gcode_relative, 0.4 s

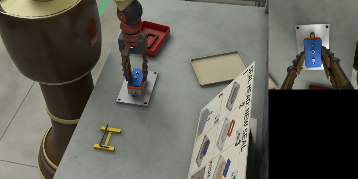R 417 -82 925, 0 0 -100, -98 -18 0, 47. Camera 929 -1018 1945, -34 61 -72, 91 42 -8

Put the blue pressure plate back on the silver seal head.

G91 G1 X0.0 Y0.0 Z0.0 A0.0 B0.0 C0.0 S58.4
